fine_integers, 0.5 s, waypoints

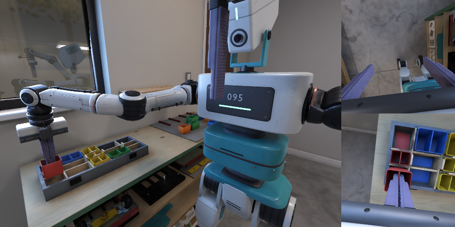R 575 -489 120, 0 -13 -99, -100 1 -1, 2. L 414 150 413, 0 0 -100, 0 -100 0, 128. Base. Camera 633 196 443, -69 -68 -26, -70 72 -2
57467,-48861,12013,21474,-21623,1498,177,41443,15036,41299,31415,17,0,12800,0,0,0

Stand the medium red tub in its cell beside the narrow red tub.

57406,-48943,10240,21497,-21654,1501,0,41433,15024,41303,31417,16,1,12800,1,-3,0
